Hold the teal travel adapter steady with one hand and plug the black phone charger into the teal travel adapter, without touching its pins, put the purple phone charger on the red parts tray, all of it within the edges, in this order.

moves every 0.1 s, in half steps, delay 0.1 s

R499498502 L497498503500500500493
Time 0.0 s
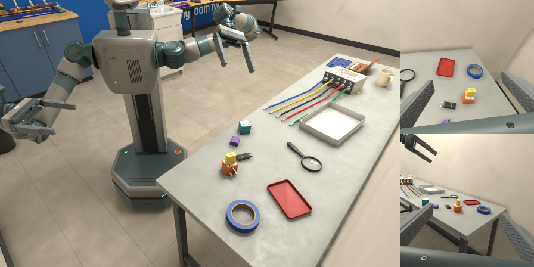C539 R382623419599507490489505401128e299683478 L535597463518550415416463460128e564597587

L521514510507504498500
L554540519516512493493
R497498503 L582566530525518489500
L593584539529522488494
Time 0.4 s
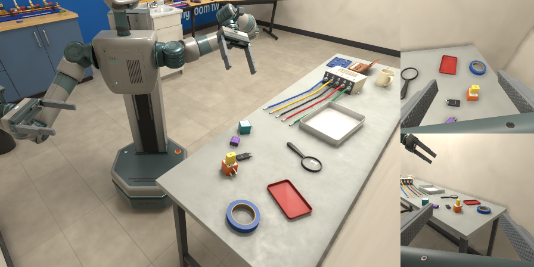C539 R382623419599507490489505401128e299683478 L540601465516554417414467461114e563597590

L588596545530522489500
L575606550530522489494
L556614555530520489500
L539620559529520488495e480514536
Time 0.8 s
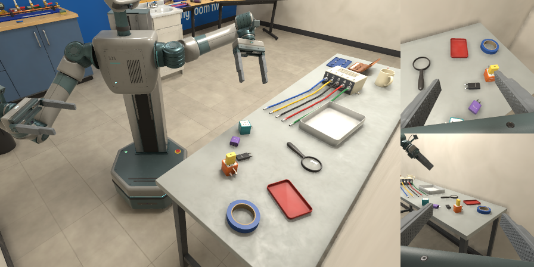C539 R382623419599507490489505401128e299683478 L554617471510566426407479469102e559600600

L520624564529518488500e480512536
L506626565527518489494
L490624568527518489500
L478622570527518489495
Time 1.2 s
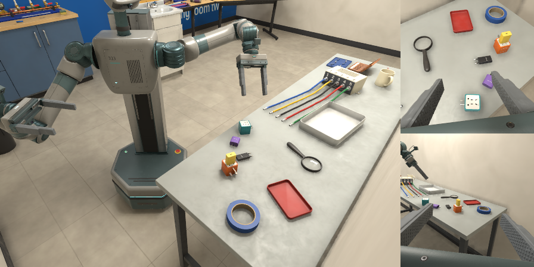C539 R382622419599507490489505401128e299682478 L558638481507577436403489477091e555602607

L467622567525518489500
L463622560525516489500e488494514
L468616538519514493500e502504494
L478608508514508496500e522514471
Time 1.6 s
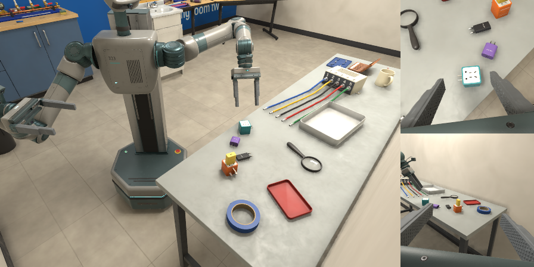C539 R382623419599507490489505401128e299683478 L554659491506584447401498486086e551601613

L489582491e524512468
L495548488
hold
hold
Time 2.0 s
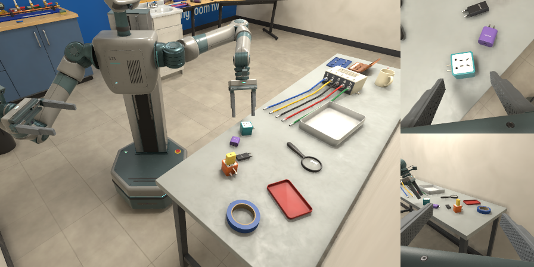C539 R382623419599507490489505401128e299683478 L552672491506587450401500488086e554603609

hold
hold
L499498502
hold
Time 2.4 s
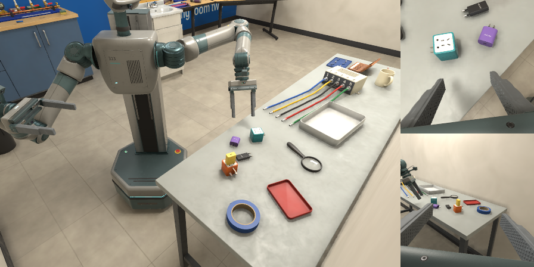C539 R382623419599507490489505401128e299683478 L552672491506587450401500488086e554603608

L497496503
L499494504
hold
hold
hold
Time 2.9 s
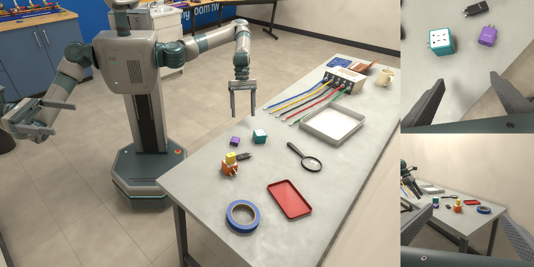C539 R382623419599507490489505401128e299683478 L552672491506587450401500488086e554603609

L503496497498500499500
L525484479493500499500
L552472457488500498500
L571470437484498497500e523520470
L575480427484498497500
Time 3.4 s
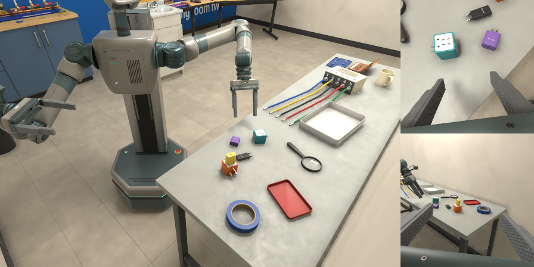C539 R382622419599507490489505401128e299683478 L557669487506585447401500488086e556604606

L558506428487498497500
L539528438
L518530460
L505518481
